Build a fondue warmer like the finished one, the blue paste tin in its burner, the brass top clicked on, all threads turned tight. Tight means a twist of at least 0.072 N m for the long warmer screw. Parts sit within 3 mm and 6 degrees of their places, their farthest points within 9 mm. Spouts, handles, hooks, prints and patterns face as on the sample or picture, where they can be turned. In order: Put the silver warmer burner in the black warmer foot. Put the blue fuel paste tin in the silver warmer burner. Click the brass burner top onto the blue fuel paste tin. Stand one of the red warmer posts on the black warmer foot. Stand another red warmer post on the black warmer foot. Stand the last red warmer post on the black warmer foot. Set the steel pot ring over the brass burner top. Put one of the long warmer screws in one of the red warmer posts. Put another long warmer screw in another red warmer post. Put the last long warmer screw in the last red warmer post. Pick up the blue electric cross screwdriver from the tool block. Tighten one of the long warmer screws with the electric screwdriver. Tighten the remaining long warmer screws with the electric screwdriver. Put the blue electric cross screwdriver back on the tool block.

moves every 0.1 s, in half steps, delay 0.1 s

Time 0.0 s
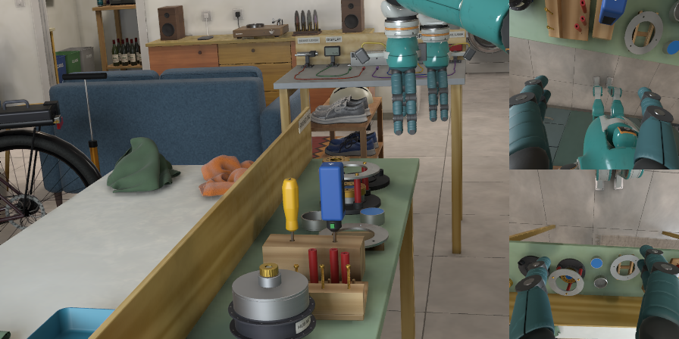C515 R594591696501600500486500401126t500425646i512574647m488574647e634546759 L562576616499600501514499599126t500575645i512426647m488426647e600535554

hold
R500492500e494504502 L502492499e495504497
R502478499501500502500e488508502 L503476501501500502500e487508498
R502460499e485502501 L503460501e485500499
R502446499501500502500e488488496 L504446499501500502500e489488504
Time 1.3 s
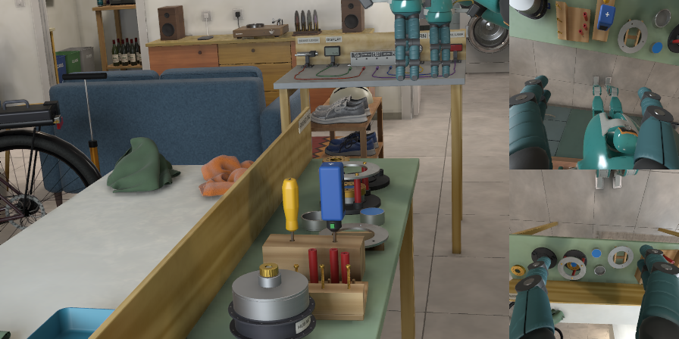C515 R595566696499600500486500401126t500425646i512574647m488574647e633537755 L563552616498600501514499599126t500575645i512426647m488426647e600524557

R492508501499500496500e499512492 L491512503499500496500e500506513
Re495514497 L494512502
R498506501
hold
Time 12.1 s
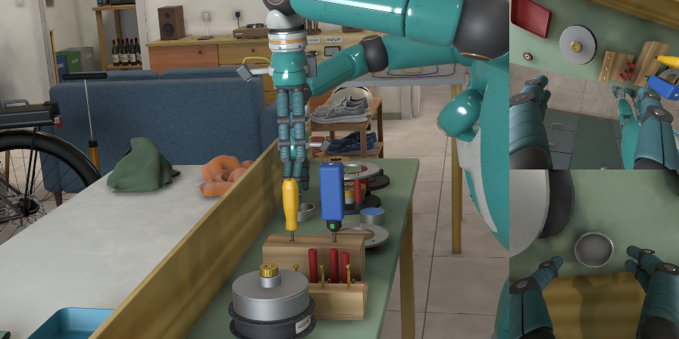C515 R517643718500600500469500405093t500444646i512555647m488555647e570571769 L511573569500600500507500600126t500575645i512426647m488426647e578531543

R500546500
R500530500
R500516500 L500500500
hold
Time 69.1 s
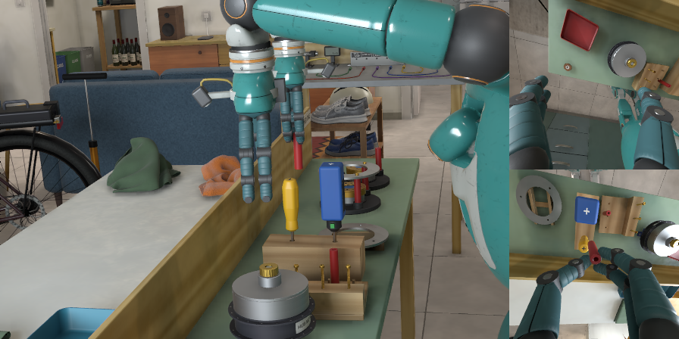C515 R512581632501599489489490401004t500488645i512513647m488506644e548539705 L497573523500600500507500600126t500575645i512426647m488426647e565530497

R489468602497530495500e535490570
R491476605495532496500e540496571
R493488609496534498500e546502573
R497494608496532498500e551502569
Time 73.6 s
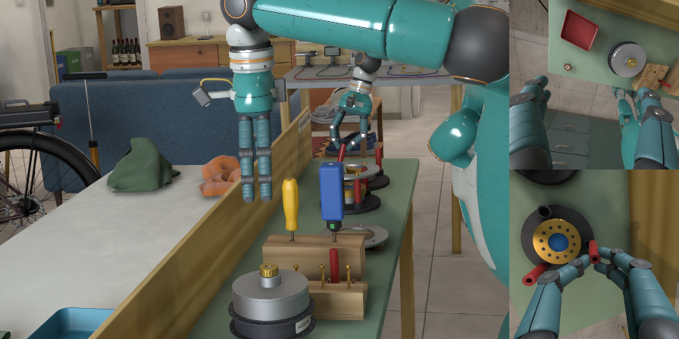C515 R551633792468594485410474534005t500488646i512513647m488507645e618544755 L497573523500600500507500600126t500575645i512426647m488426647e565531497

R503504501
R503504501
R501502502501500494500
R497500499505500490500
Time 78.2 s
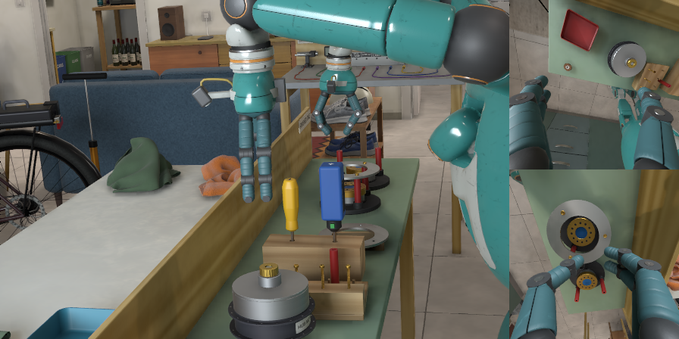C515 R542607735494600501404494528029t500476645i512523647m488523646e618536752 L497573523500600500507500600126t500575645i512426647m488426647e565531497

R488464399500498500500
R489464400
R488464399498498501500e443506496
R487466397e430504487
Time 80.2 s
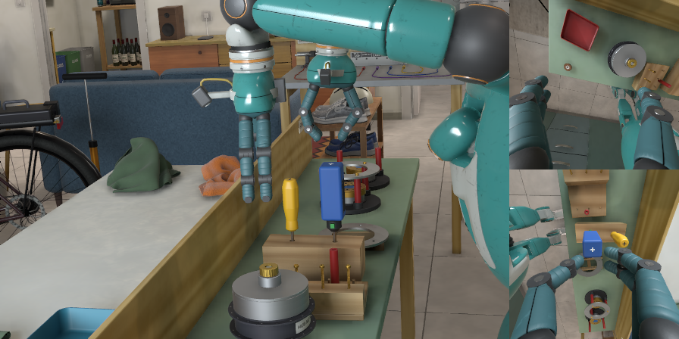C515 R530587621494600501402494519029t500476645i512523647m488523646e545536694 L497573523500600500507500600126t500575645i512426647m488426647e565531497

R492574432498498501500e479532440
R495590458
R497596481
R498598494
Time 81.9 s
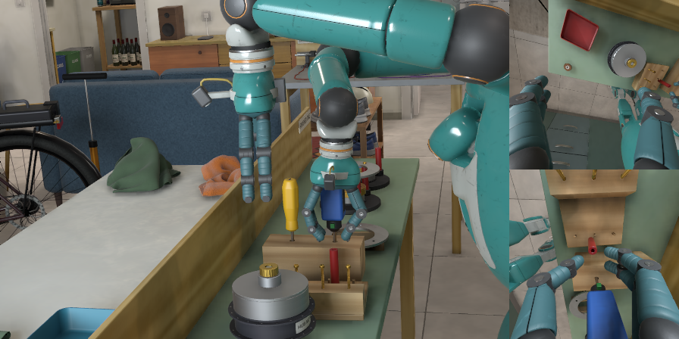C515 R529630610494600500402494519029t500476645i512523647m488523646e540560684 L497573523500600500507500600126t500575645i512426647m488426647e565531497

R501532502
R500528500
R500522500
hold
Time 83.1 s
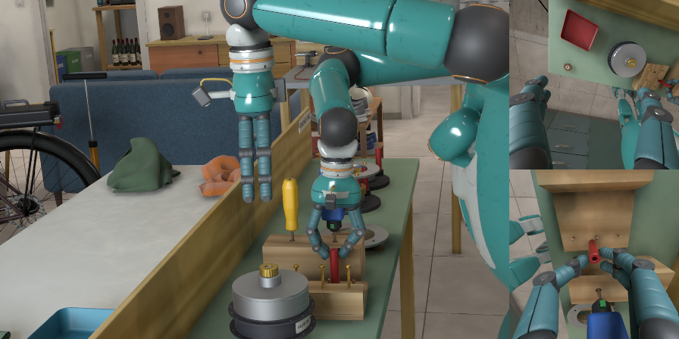C515 R529637610494600501402494519013t500485645i512515647m488515647e540564684 L497573523500600500507500600126t500575645i512426647m488426647e565531497

Rt500504500i500495500m500495500
Rt500503498i500497498m500498499
Rt500507497i500494497m500497498
Rt500510495i500492496m500495497
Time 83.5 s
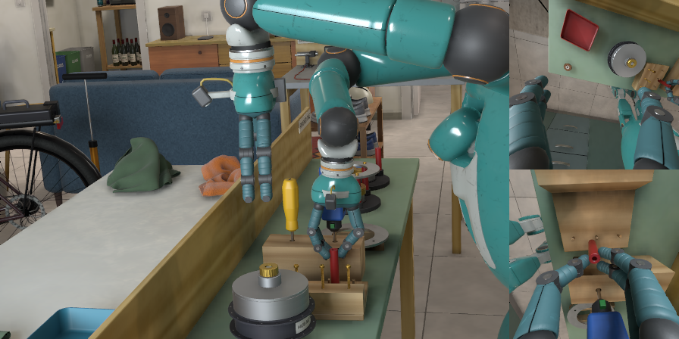C515 R529637610494600501402494519008t500487645i512514647m488511646e540564684 L497573523500600500507500600126t500575645i512426647m488426647e565531497

Rt500509496
Ri500490497m500496499
Ri500489496
hold
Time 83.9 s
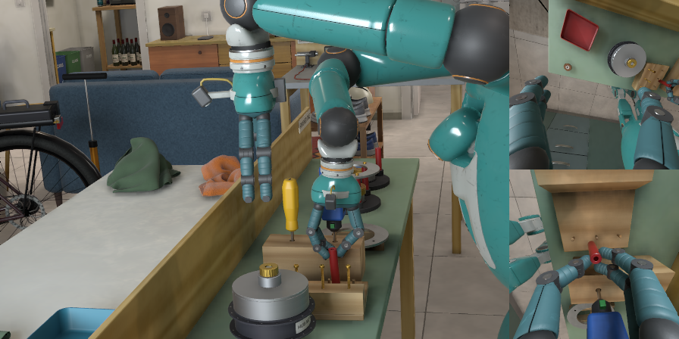C515 R529637610494600501402494519004t500489644i512514647m488506644e540564684 L497573523500600500507500600126t500575645i512426647m488426647e565531497

R500496500
R500480500
R500456500
R500434500
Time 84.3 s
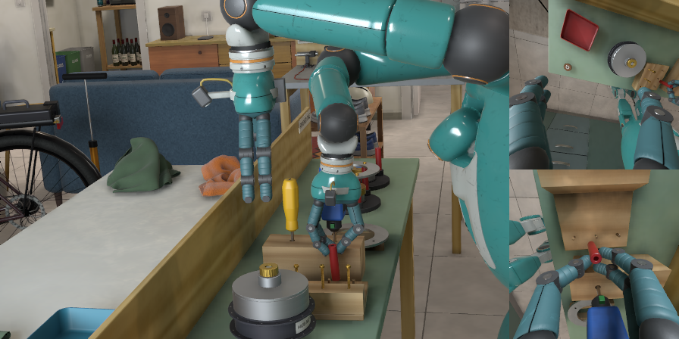C515 R529632610494600501402494519004t500489644i512514647m488505644e540561684 L497573523500600500507500600126t500575645i512426647m488426647e565531497

R500420500
R500414500
R500412500e502444503
R500412500
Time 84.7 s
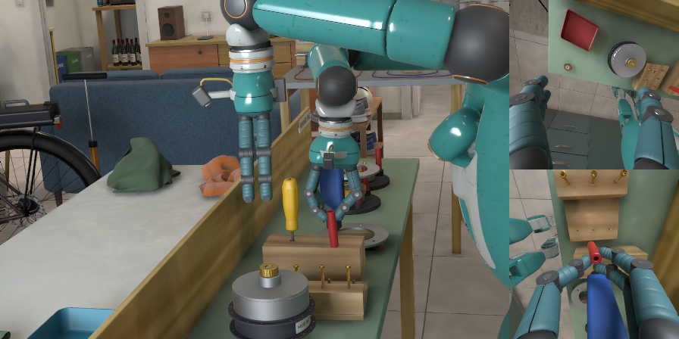C515 R529614610494600501402494519004t500489644i512514647m488505644e540550685 L497573523500600500507500600126t500575645i512426647m488426647e565531497

R500410500
R500412500
R501412502
R502408515
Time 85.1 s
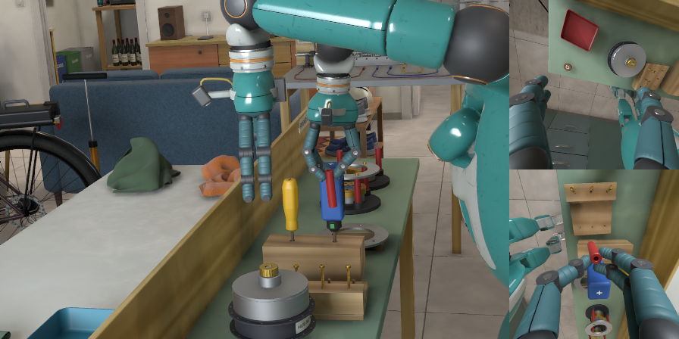C515 R529594611494600501402494518004t500489644i512514647m488505644e542540685 L497573523500600500507500600126t500575645i512426647m488426647e565531497

R506410532498502501500t500507498i500488495
R515422557498502504500
R520438580498502504500e531464580
R522458595498502504500
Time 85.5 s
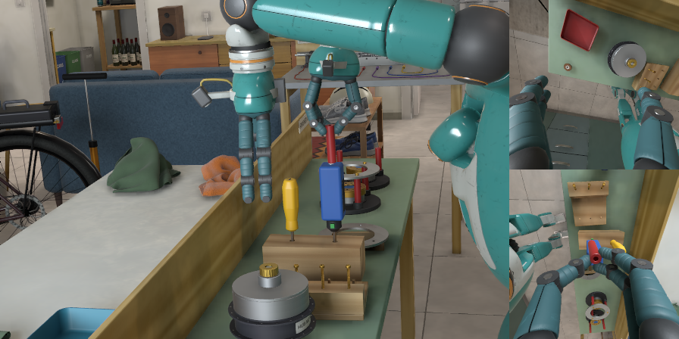C515 R532577622492600499402492520004t500489645i512514647m488505644e547531697 L497573523500600500507500600126t500575645i512426647m488426647e565531497

R524470601498502504500
R525482603498502504500
R525492603499502506500
R525498607500502504500
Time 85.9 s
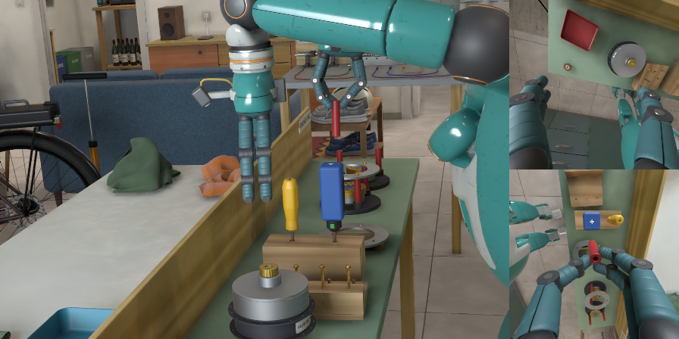C515 R537572645487599497403488521004t500489645i512514647m488505644e558530719 L497573523500600500507500600126t500575645i512426647m488426647e565531497

R524502605499504503500
R524506605498504504500
R527510606498502504500
R527514606499502506500
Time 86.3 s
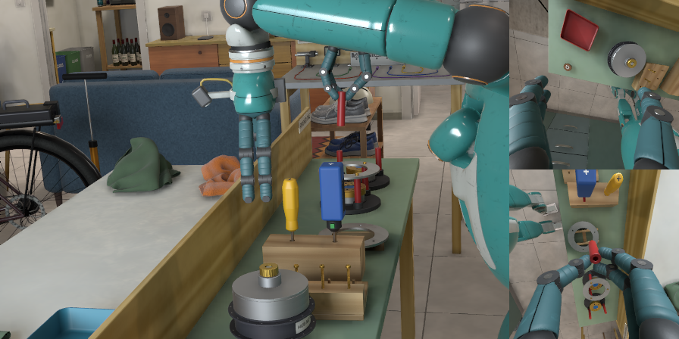C515 R542573668484599495404485524004t500489645i512514647m488505644e578533739 L497573523500600500507500600126t500575645i512426647m488426647e565531497

R526518604499502506500
R525520603498502504500
R525522603498502504500
R525524603500504504500
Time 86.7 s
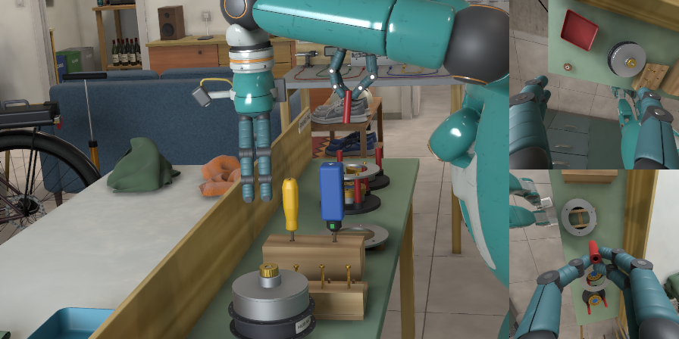C515 R547578691479598493405482526004t500489645i512514647m488505644e608534751 L497573523500600500507500600126t500575645i512426647m488426647e565531497

R525528603500504504500
R525530603498502504500
R524532601498502504500e609478478
R524536598499502506500e589486477
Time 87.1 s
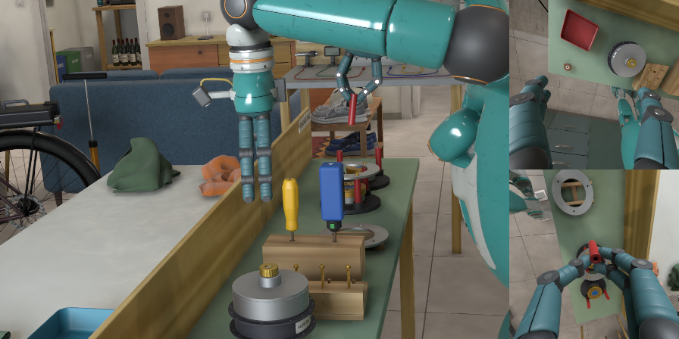C515 R552585714476597493406479528004t500489645i512514647m488505644e635528748 L497573523500600500507500600126t500575645i512426647m488426647e565531497

R524538598499502506500
R523540597499502506500
R523546597499502506500
R522550595499502506500
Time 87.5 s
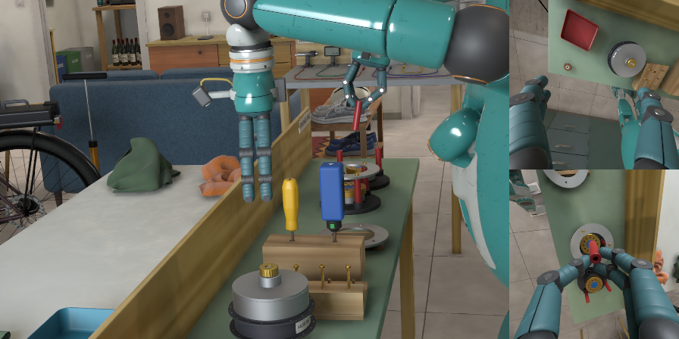C515 R557594735471595491408475530004t500489645i512514647m488505644e648526743 L497573523500600500507500600126t500575645i512426647m488426647e565531497

R523552592498502504500
R521558586498502504500
R519564583500502504500
R519572578500502504500
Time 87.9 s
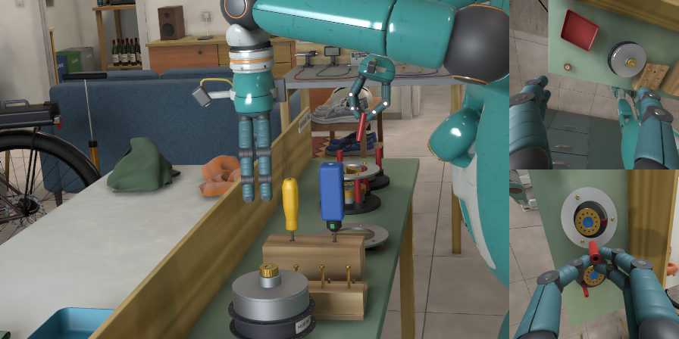C515 R561607755468594490409472532004t500489645i512514647m488505644e649527743 L497573523500600500507500600126t500575645i512426647m488426647e565531497

R518576569
R514584555499500503500
R508584540
R504570521
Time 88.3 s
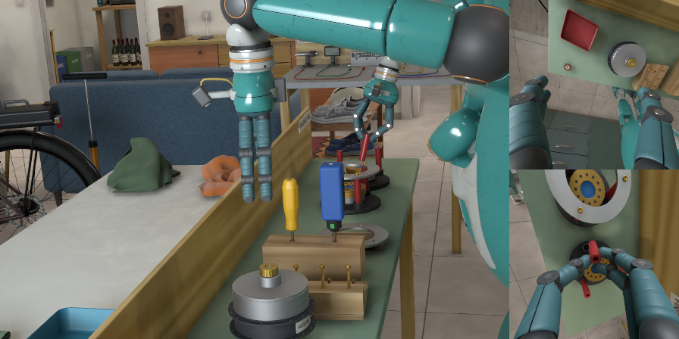C515 R564625768466593490410471533004t500489645i512514647m488505644e643531747 L497573523500600500507500600126t500575645i512426647m488426647e565531497

R502548506
R501524502
hold
R502500499
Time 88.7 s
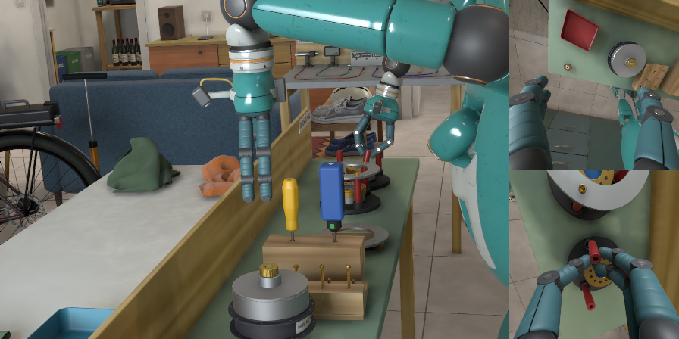C515 R564632769466594490410471533004t500489645i512514647m488505644e639532749 L497573523500600500507500600126t500575645i512426647m488426647e565531497

hold
hold
Ri500487495m500499500
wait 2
R503504501499502503500
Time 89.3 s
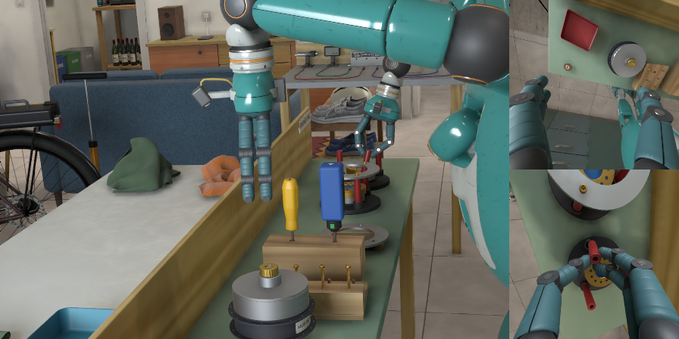C515 R564632768466594490410471533003t500489645i512514647m488505644e640532749 L497573523500600500507500600126t500575645i512426647m488426647e565531497

R507508500500502507500
R507508500
R504508502
R501506502
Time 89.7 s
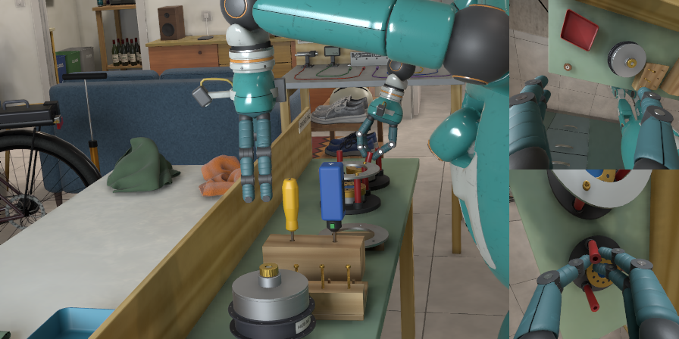C515 R566633769463592491411468534003t500489645i512514647m488505644e640532749 L497573523500600500507500600126t500575645i512426647m488426647e565531497

R503504501
R502502499501500494500
R499500498502500489500
R491498496507498481500
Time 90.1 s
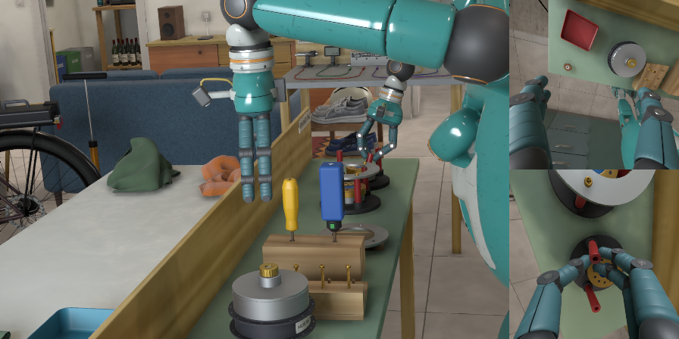C515 R566634769467594491410471533003t500489645i512514647m488505644e639532749 L497573523500600500507500600126t500575645i512426647m488426647e565531497

R485498495511500476500
R480500494512500474500
R480502494510500475500
R483504496509500480500
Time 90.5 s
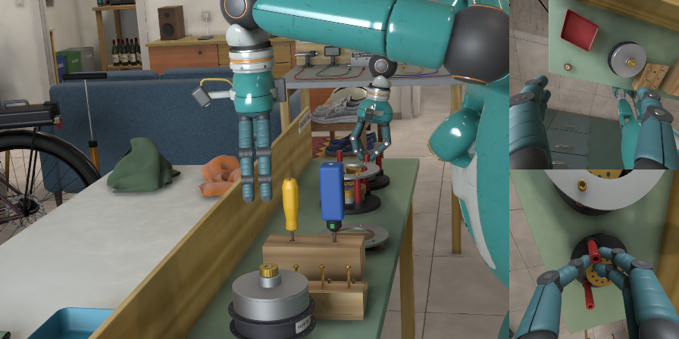C515 R562634767485599499406486531003t500489645i512514647m488504644e631533751 L497573523500600500507500600126t500575645i512426647m488426647e565531497

R488506496506500487500
R493508497503500493500
R497508499501500497500
R502508499
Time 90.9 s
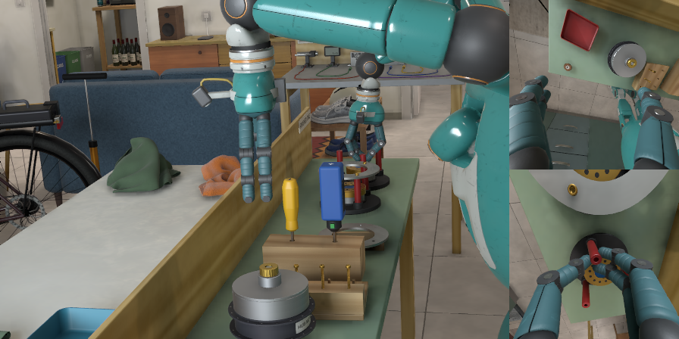C515 R561634767491600502405491531003t500489645i512514646m488504644e628535752 L497573523500600500507500600126t500575645i512426647m488426647e565531497

hold
hold
R502496499
R502484499498500501500
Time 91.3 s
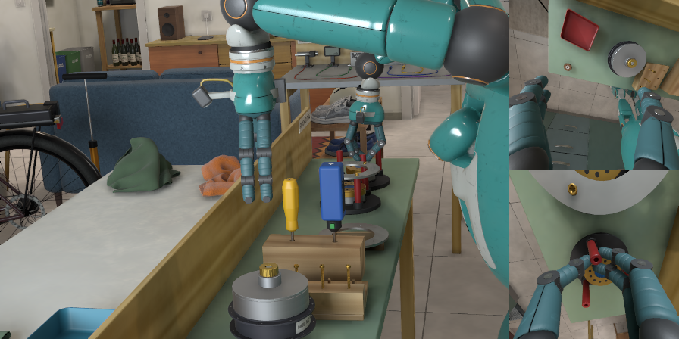C515 R561634767491600502405491531003t500489645i512514646m488504644e628534752 L497573523500600500507500600126t500575645i512426647m488426647e565531497

R504474502498500511500
R509472504496500519500
R514482503493500526500e551488487
R514494503492500529500
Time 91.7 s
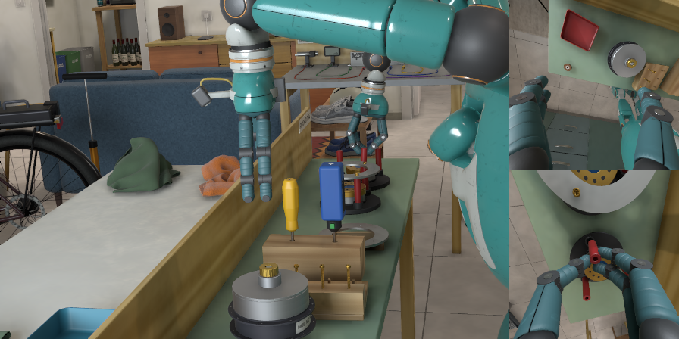C515 R562629768479598499407481532003t500489645i512514646m488505644e636532749 L497573523500600500507500600126t500575645i512426647m488426647e565531497

R514502503492500529500
R514508503493502526500
R508514502496502519500
R506520501498500511500
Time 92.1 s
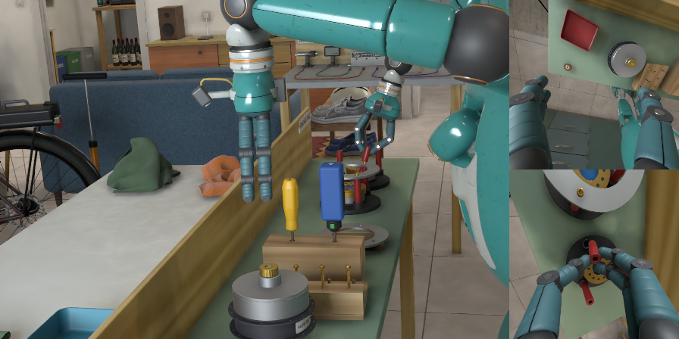C515 R565630768461592495413465534003t500489645i512514646m488504644e643531748 L497573523500600500507500600126t500575645i512426647m488426647e565531497

R501514502
hold
hold
hold
hold
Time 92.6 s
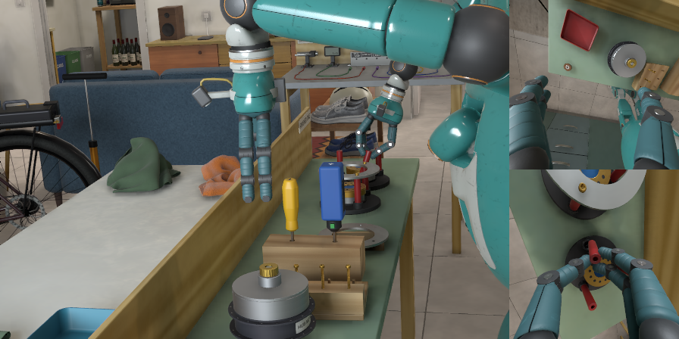C515 R565632768459591494413464534003t500489645i512514646m488504644e643532748 L497573523500600500507500600126t500575645i512426647m488426647e565531497

R502506503495500496500
R503510505492498491500
R502510503
R503508501498500497500
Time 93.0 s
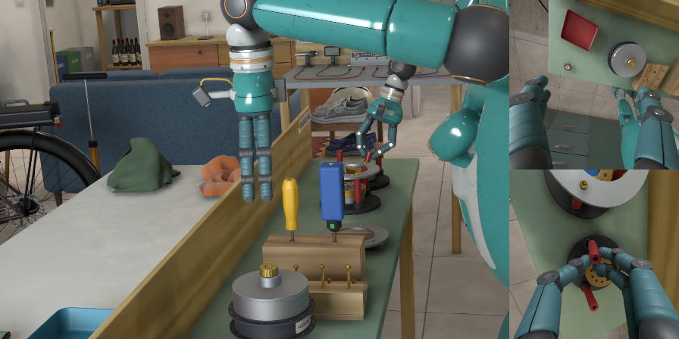C515 R565633769463592491412468534003t500489645i512514646m488504644e641533749 L497573523500600500507500600126t500575645i512426647m488426647e565531497

R504506500
R504504502
R501502502502500496500
R497500499505500490500
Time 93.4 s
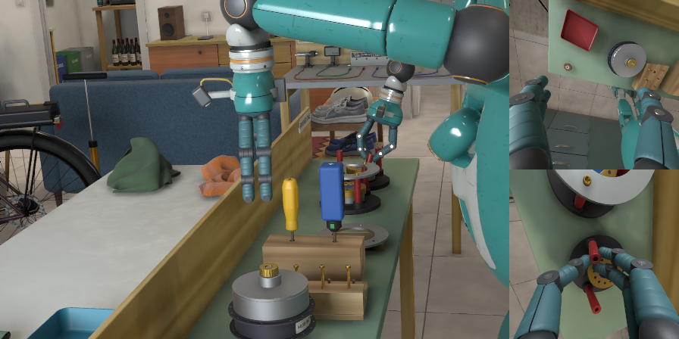C515 R566634769464593490411469534003t500489645i512514646m488504644e640533749 L497573523500600500507500600126t500575645i512426647m488426647e565531497

R491498496507500481500
R484498494508500476500
R481500493511500472500
R481500493512500474500
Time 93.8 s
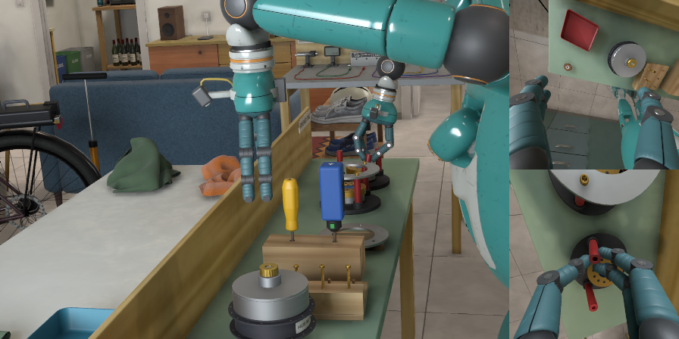C515 R564634768478598495407481533004t500488645i512513646m488504644e633533751 L497573523500600500507500600126t500575645i512426647m488426647e565531497

R483502496509500480500
R489504498506500487500
R494504499
R497504499
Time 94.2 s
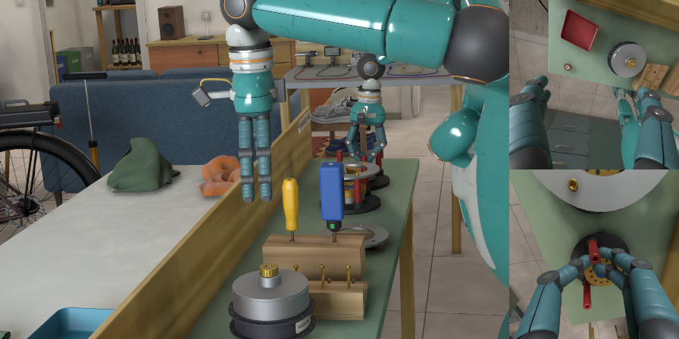C515 R561635767492600501406492532004t500488645i512513646m488504644e627535752 L497573523500600500507500600126t500575645i512426647m488426647e565531497

hold
hold
hold
Rt500504499i500493498
Rt500499500i500499500
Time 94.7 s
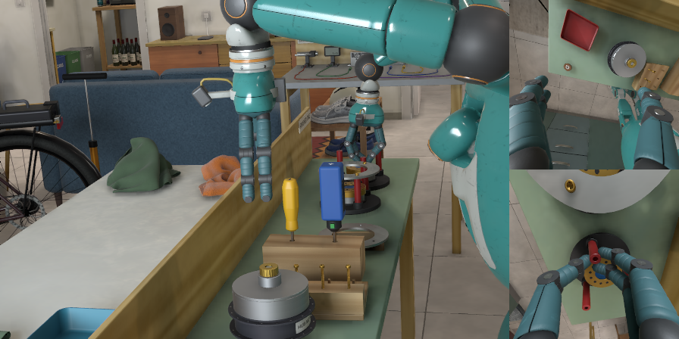C515 R561636767492600501406492532004t500488645i512513646m488504644e627535752 L497573523500600500507500600126t500575645i512426647m488426647e565531497

R500498500t500498500i500501500m500502500
R500496500t500497499i500503499m500503500
Rt500497499i500504499m500505500
Rt500492500i500508500m500511501
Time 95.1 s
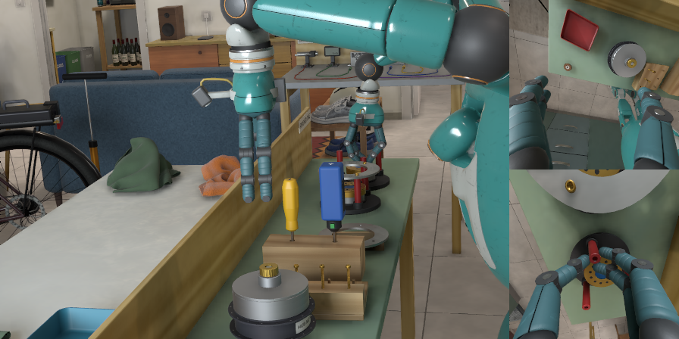C515 R561635767492600501406492532008t500485645i512516646m488506644e627535752 L497573523500600500507500600126t500575645i512426647m488426647e565531497

Rt500492500m500513502
Ri500504500m500511502
Rt500497500i500501500m500507502
R500498500m500504501
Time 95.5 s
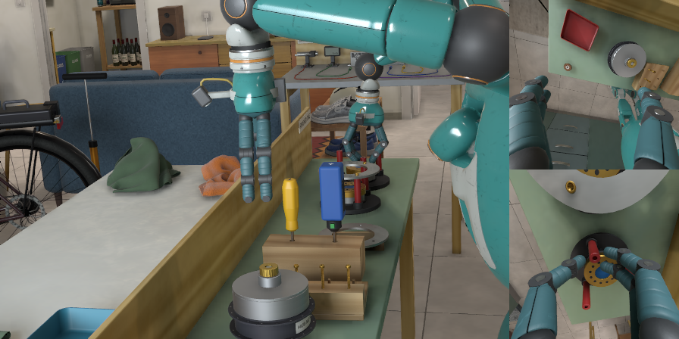C515 R561635767492600501406492532026t500478645i512522647m488518645e627535752 L497573523500600500507500600126t500575645i512426647m488426647e565531497

R500492500
R501480497
R492462484500500496500t500503499i500497499m500497499
R483446466497500492500t500499500i500500501m500501500
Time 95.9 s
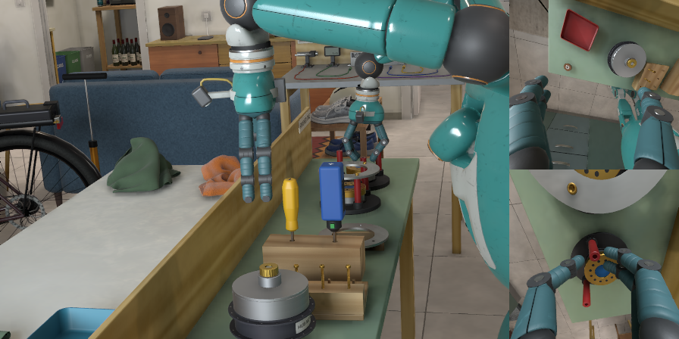C515 R561632767492600501406492532027t500477645i512522646m488521646e629534752 L497573523500600500507500600126t500575645i512426647m488426647e565531497

R474448441496498486500t500503499i500497499m500498499
R466460420494498483500t500507498i500495499m500495499
R463474408494496480500t500510497i500492497m500493498
R465482404493496478500t500498501i500502500m500502501
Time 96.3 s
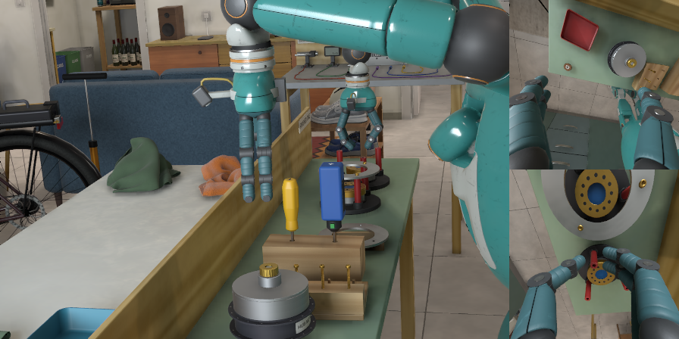C515 R555622752503600498405503531019t500482644i512518646m488518645e622536752 L497573523500600500507500600126t500575645i512426647m488426647e565531497

R470488401493496478500i500504501
R474494398493498478500i500505502
R477498396493498478500e420516494
R481502396493496478500e416516487
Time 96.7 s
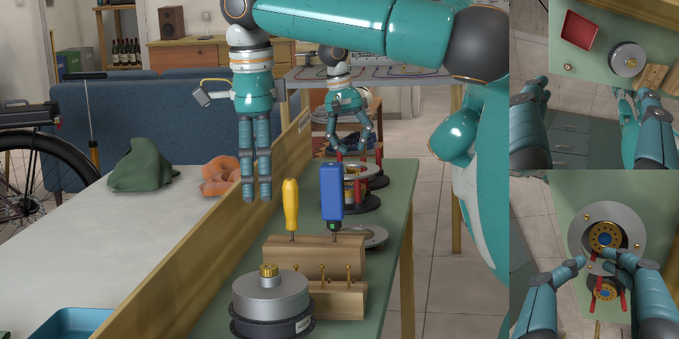C515 R549619730519598494406520527025t500479645i512520646m488520646e605540752 L497573523500600500507500600126t500575645i512426647m488426647e565531497

R487506397493496478500e421516484
R493512396493496478500
R496514396493496478500
R501520397493498478500
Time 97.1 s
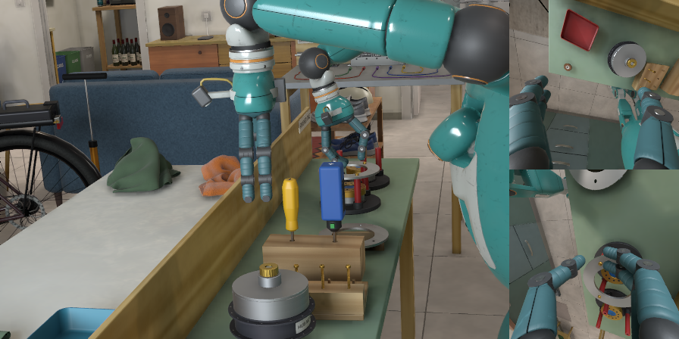C515 R548621707536593491410537523026t500478645i512521647m488521646e587545747 L497573523500600500507500600126t500575645i512426647m488426647e565531497

R505524400493498478500
R509528402494498480500e427530459
R512536403494496480500e429534455
R515542408493496481500e435542453
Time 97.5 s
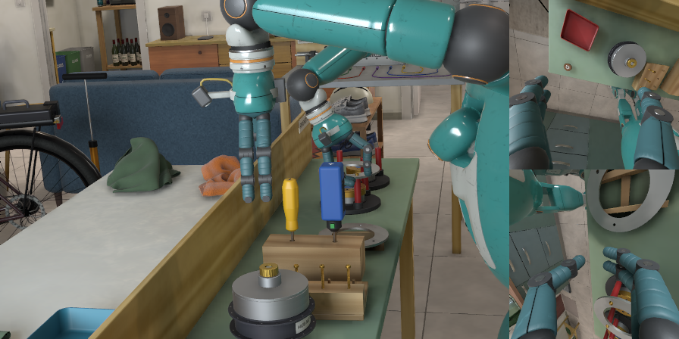C515 R550626685551585488417552520026t500478645i512521647m488521646e571552738 L497573523500600500507500600126t500575645i512426647m488426647e565531497

R519552417494498483500e445548454
R516554428496500486500
R513548449498500489500
R510536470498498494500
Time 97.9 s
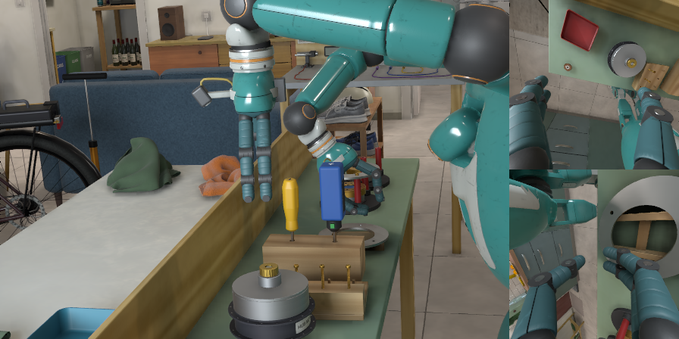C515 R554637667562578486424563516026t500478645i512521647m488521646e560562729 L497573523500600500507500600126t500575645i512426647m488426647e565531497

R504520488
R501506497
hold
hold
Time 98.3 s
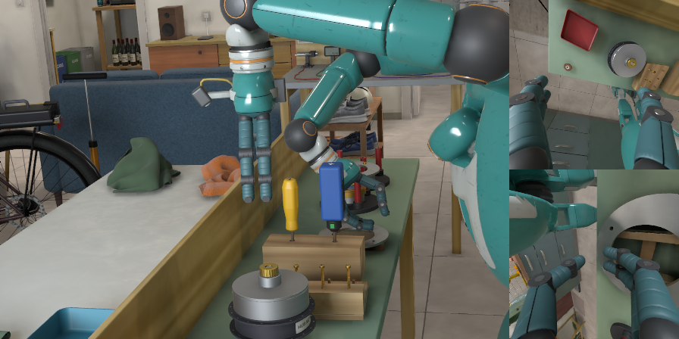C515 R555640665563577486425564515026t500478645i512521647m488521646e559564728 L497573523500600500507500600126t500575645i512426647m488426647e565531497

hold
R494510502
R489522502500498500500
R494528502
R497528499
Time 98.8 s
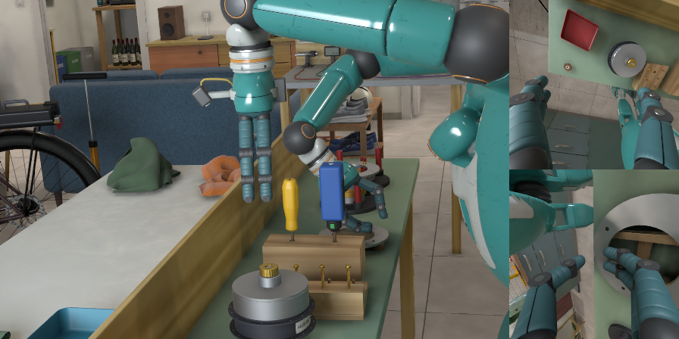C515 R553644665563576487425564515026t500478645i512521647m488521646e558567726 L497573523500600500507500600126t500575645i512426647m488426647e565531497

R500526500
R503524501
R506518498
R512508497
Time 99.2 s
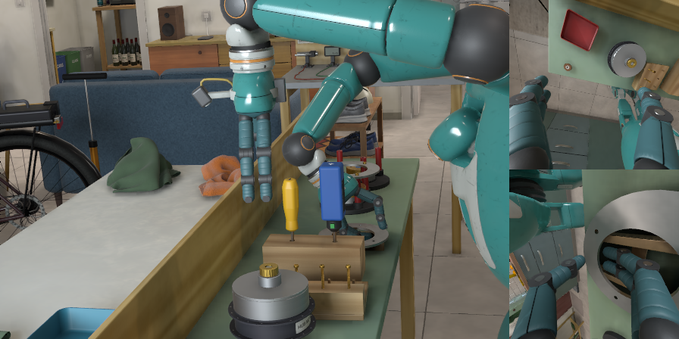C515 R554649665563576487425564515025t500478645i512521647m488520646e558570725 L497573523500600500507500600126t500575645i512426647m488426647e565531497

R517504497
R515502498
R511496498
R503494501t500503500i500496500m500496500
